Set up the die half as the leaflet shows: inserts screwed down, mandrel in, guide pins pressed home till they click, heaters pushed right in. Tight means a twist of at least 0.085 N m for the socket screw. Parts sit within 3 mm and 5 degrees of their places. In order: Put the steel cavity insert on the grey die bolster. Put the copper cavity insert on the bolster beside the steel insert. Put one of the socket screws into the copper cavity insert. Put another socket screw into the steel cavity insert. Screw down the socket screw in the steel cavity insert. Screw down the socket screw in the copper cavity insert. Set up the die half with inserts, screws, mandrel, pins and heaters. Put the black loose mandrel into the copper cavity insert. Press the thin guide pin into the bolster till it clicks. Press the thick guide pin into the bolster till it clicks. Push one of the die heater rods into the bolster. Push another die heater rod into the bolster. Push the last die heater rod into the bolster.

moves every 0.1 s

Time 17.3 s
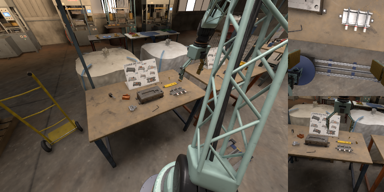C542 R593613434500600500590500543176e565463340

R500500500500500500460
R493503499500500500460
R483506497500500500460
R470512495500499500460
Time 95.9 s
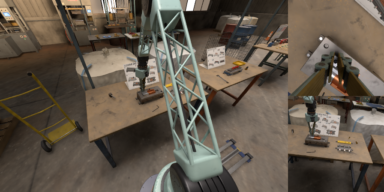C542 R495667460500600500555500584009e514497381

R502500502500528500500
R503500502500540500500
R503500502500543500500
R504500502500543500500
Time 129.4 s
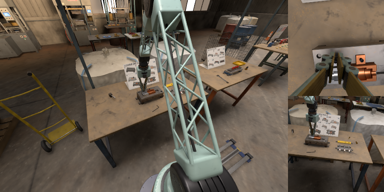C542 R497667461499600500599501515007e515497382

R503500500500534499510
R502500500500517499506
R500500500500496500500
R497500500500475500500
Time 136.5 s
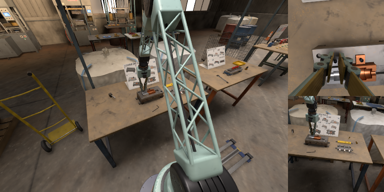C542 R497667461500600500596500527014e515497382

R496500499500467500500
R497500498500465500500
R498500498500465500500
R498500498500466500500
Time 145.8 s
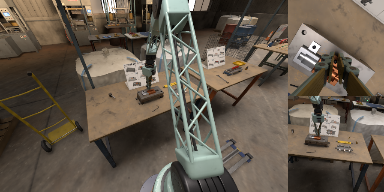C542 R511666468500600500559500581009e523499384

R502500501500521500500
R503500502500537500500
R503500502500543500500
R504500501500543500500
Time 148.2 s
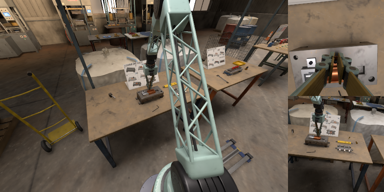C542 R513666469499600500599501515008e525499385

R502500500500526499506
R500500500500507499500
R498501500500484500500
R497500499500467500500
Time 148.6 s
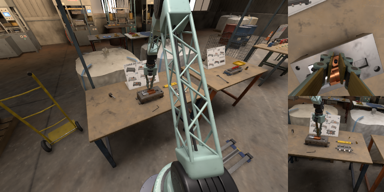C542 R513666469500600500600500500015e525499385

R496500499500458500500
R496500499500457500500
R497500499500457500500
R497500498500457500500
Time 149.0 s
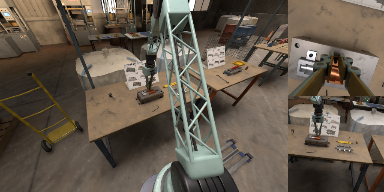C542 R512666468500600500581500559015e524499385

R497500497500462500500
R499500498500477500500
R500500499500492500500
hold
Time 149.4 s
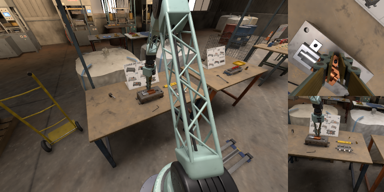C542 R511666468500600500554500584015e523499384

hold
R500500500500501500485
R500500500500504500500
R501500501500518500500
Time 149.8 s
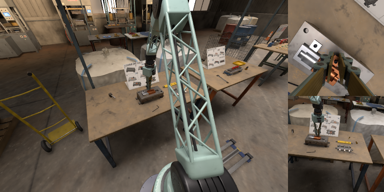C542 R511666468500600500559500581010e523499384

R502500503500533500500
R503500502500541500500
R504500502500543500500
R504500501500543500500
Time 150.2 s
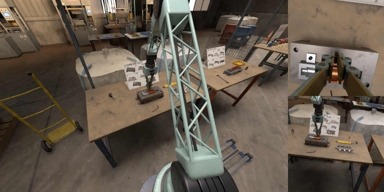C542 R512666469499600500594501534008e524499385

R504500501500543500500
R503500500500537499510
R502500500500523499506
R500500500500503499500
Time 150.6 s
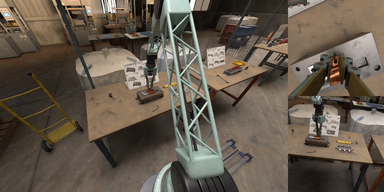C542 R513666469500600500600500491015e525499385

R498500500500480500500
R496500500500464500500
R496500499500458500500
R496500498500457500500
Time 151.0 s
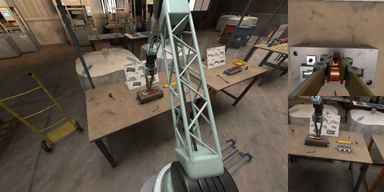C542 R512666469500600500591500540015e524499385

R497500498500457500500
R497499498500457500500
R498500498500464500485
R499500498500480500500
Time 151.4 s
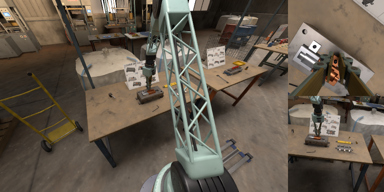C542 R511666468500600500556500583015e523499384

R500500500500501500500
R501500501500523500500
R502500502500537500500
R503500502500542500500
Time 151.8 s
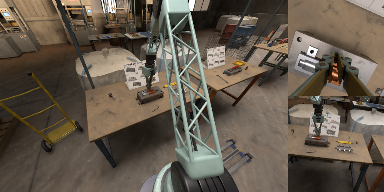C542 R512666468500600500581500558008e524499385

R504500502500543500500
R504500501500543500500
R504500501500543500500
R503500500500534500510
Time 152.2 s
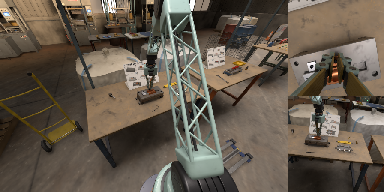C542 R513666469499600500600501500008e525499385

R501500500500518500506
R499500500500496499500
R498501500500474499500
R496501499500461500500
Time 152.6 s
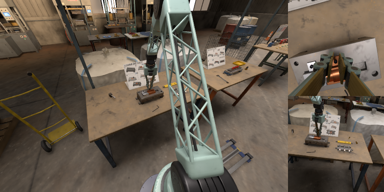C542 R513666469500600500599500515015e525499385

R496500499500457500500
R496499499500457500500
R497500498500457500500
R498500497500457500485
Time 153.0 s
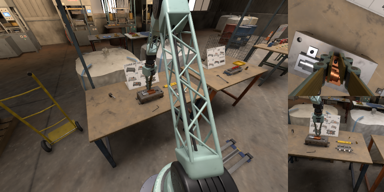C542 R511666468500600500571500570015e524499385

R498500497500468500500
hold
R501500501500508500500
R502500502500528500500
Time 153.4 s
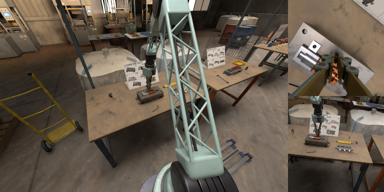C542 R511666468500600500563500577008e523499384

R503500502500540500500
R503500502500543500500
R503500502500543500500
R504500501500543500500
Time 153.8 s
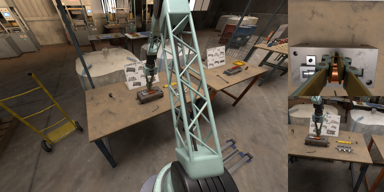C542 R512666469500600500597500525008e524499385

R504500500500541500510
R503500500500529500506
hold
R499501500500489499500
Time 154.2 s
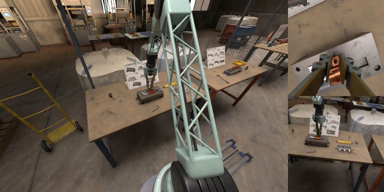C542 R514666469499600500600501493015e525499385

R497500499500469499500
R495500499500459500500
R496500499500457500500
R497500499500457500500
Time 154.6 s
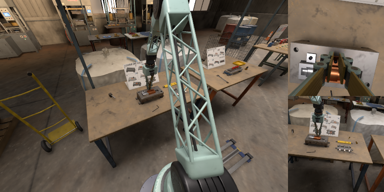C542 R512666468500600500587500549015e524499385

R497500498500457500500
R497499497500459500500
R498500498500473500500
hold
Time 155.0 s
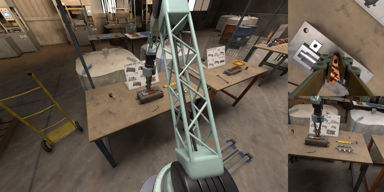C542 R511666468500600500555500584015e523499384

R500500500500499500500
R500500500
R500500500500500500485
hold
R500500500500503500500
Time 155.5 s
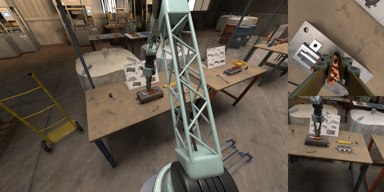C542 R511666468500600500555500584010e523499384

R501500501500516500500
R502500502500532500500
R503500502500541500500
R504500502500543500500
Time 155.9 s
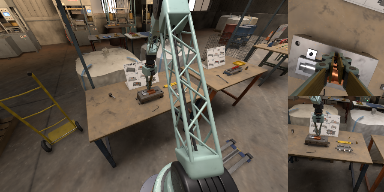C542 R512666469500600500586500550008e524499385

R504500501500543500500
R504500500500543500500
R503500500500539499510
R502500500500524499506
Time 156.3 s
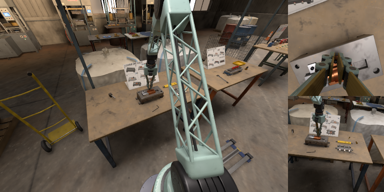C542 R513666469499600500600501494014e525499385

R500500500500505499500
R498501500500482499500
R497500499500465500500
R496500499500457500500
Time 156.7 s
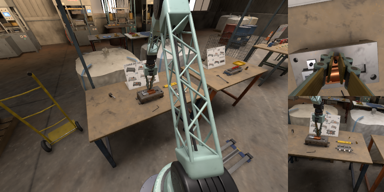C542 R513666469500600500597500524014e524499385

R497499499500457500500
R496500498500457500500
R497500497500457500500
R498500497500463500486
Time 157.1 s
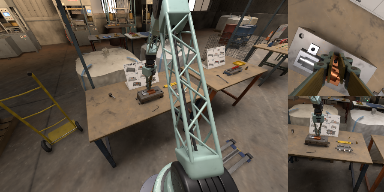C542 R511666468500600500564500577014e523499385

R499500499500479500500
R500501500500499500500
R501500501500521500500
R502500502500535500500
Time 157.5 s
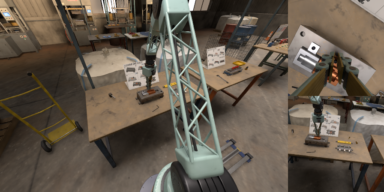C542 R511666468500600500570500571008e523499384

R503500502500542500500
R503500502500543500500
R504500501500543500500
R504500501500543500500
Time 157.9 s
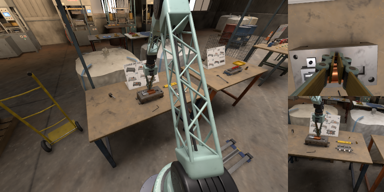C542 R513666469499600500599501516007e524499385

R503500500500535500510
R502500500500519499506
R500500500500498499500
R497500500500476499500
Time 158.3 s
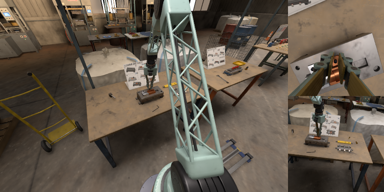C542 R513666469500600500600500499014e525499385

R496501500500462500500
R496500499500457500500
R497500498500457500500
R496500498500457500500
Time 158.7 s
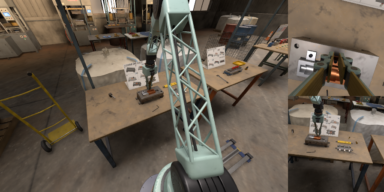C542 R512666468500600500582500557014e524499385

R497500497500457500500
R498500498500467500486
R499500499500484500500
R500500501500506500500
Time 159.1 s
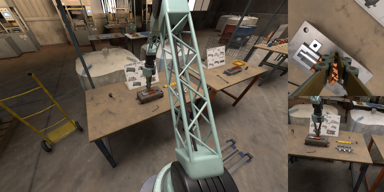C542 R511666468500600500556500583008e523499384

R502501501500526500500
R503501502500539500500
R503501502500543500500
R504500501500543500500
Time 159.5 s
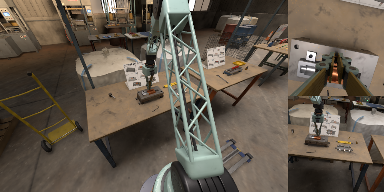C542 R512666469500600500591500542007e524499385

R504500501500543500500
R504501500500543500510
R503501500500531500506
R501500500500514499500
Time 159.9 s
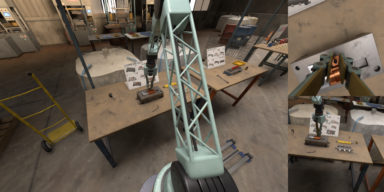C542 R513666469499600500600501492018e525499385

R499501500500491499500
R497500499500471500500
R496500499500460500500
R496500499500457500500
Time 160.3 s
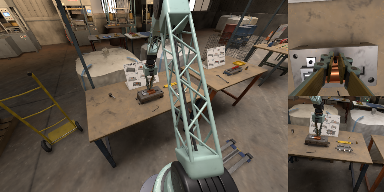C542 R512666469500600500594500533014e524499385

R496500499500457500500
R497500498500457500500
R497500497500459500500
R498500498500471500500
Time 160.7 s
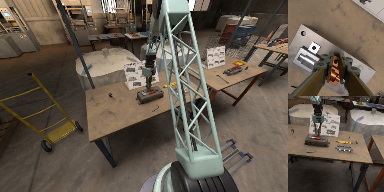C542 R511666468500600500559500581014e523499385

R500499499500488500500
hold
R500500500
R500501500500500500486
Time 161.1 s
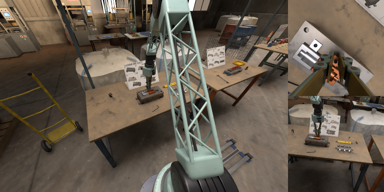C542 R511666468500600500555500584014e523499384

R500501500500500500500
R500500500500502500500
R501500501500515500500
R502500502500531500500
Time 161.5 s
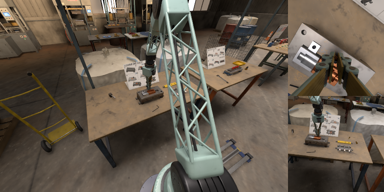C542 R511666468500600500566500575008e523499385

R503500502500540500500
R503500502500542500500
R504500501500543500500
R504500501500543500500
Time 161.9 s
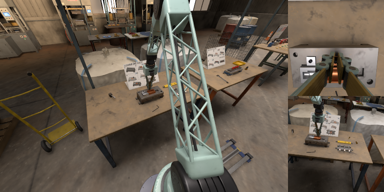C542 R513666469499600500598501522007e524499385

R504500500500540499510
R502500500500526499506
R500500500500507499500
R498500500500484500500
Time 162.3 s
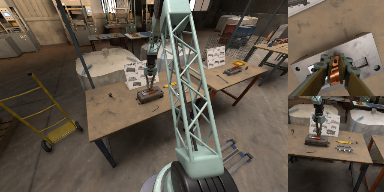C542 R513666469500600500600500495014e525499385

R497501500500467500500
R496500499500458500500
R496499498500457500500
R496500498500457500500
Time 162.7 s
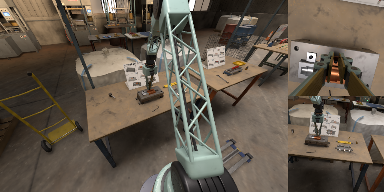C542 R512666468500600500586500552014e524499385

R497500498500457500500
R498500498500461500486
R499500498500477500500
R500500499500497500500
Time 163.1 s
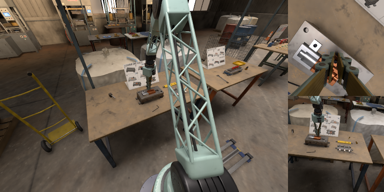C542 R511666468500600500555500584008e523499385

R501501501500519500500
R502501502500535500500
R503501502500542500500
R503501502500543500500
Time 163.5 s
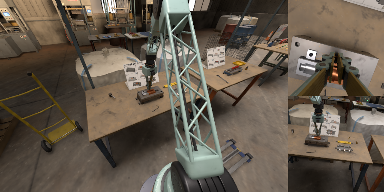C542 R512666469500600500588500548007e524499385

R504501501500543500500
R504501501500543500500
R503500500500537500510
R502500500500521499506
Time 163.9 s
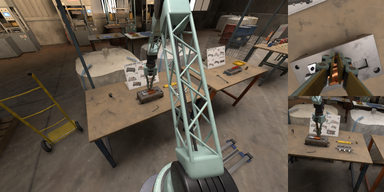C542 R513666469499600500600501493007e525499385

R500500500500501499500
R498501500500478500500
R496501500500463500500
R496500499500458500500
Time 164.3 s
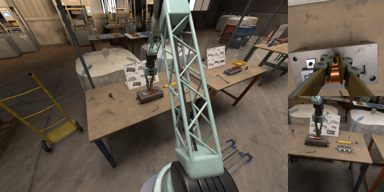C542 R512667469500600500596500527014e524499385

R496499498500457500500
R497499498500457500500
R497500498500457500500
R498500498500466500486
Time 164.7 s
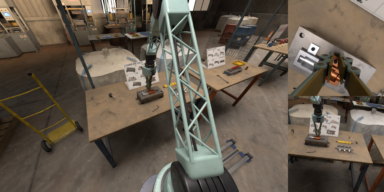C542 R511666468500600500562500578014e523499385

R499500498500482500500
R500500500500503500500
R501500501500524500500
R503500502500538500500
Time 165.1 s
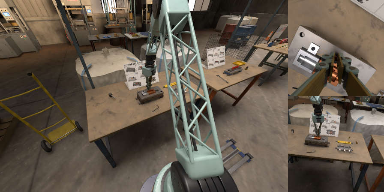C542 R511666468500600500572500570008e523499384

R503500502500543500500
R504500502500544500500
R504500501500543500500
R504500500500543500510
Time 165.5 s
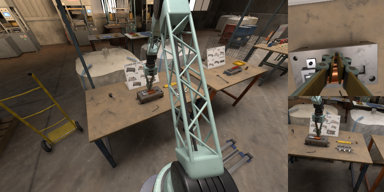C542 R513666469499600500599501513007e524499385

R503500500500532500506
R501500500500516499500
R499501500500493499500
R497501499500472499500
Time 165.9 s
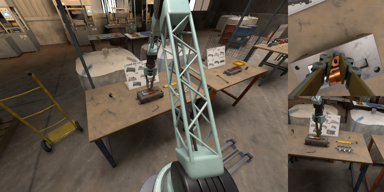C542 R513666469500600500600500501018e525499385

R497500499500460500500
R496500499500457500500
R496500499500457500500
R496500498500457500500
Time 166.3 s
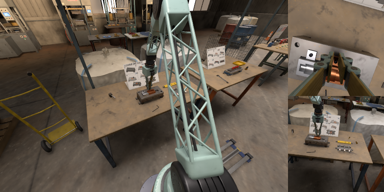C542 R511666468500600500580500560014e524499385

R497500497500458500500
R499500498500471500500
R500500499500487500500
R500500500
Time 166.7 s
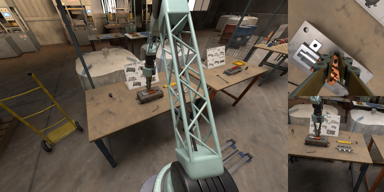C542 R511666468500600500554500584014e523499384

hold
R500500500500501500486
hold
R500500500500501500500
R501500501500513500500
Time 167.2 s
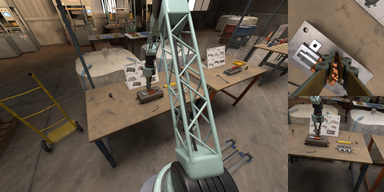C542 R511666468500600500555500583008e523499384

R502500502500529500500
R503500502500539500500
R503500502500542500500
R504500501500543500500
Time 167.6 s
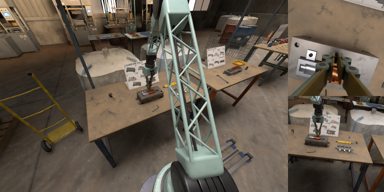C542 R512666469500600500589500546007e524499385

R504500501500543500500
R504500500500541500510
R502500500500528499506
R501500500500509499500
